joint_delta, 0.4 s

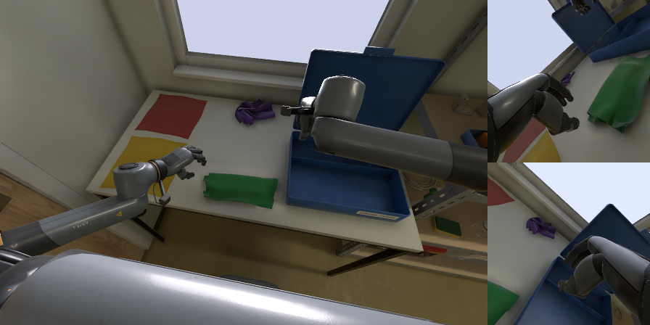R joints 59 60 -70 125 37 -76 81, 552 -83 1037, 1 0 -100, 100 4 1, 36, tips 17 21 123, 26 73 124, 6 74 125, -15 74 121. L joints -15 68 -33 116 -17 -8 66, 462 235 886, 33 -18 -93, -81 45 -37, 36, tips 17 -21 124, 26 -73 125, 6 -73 124, -15 -73 121. Torso joints 734. Base. Head 10 56. Camera 120 12 1476, 55 10 -83, 17 -99 0

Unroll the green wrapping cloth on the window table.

R446450420532371479585501t500501500i500500500m500500500r500500500 L532539429589532305552499t500500500i500500500m500500500r500500500 B500500500
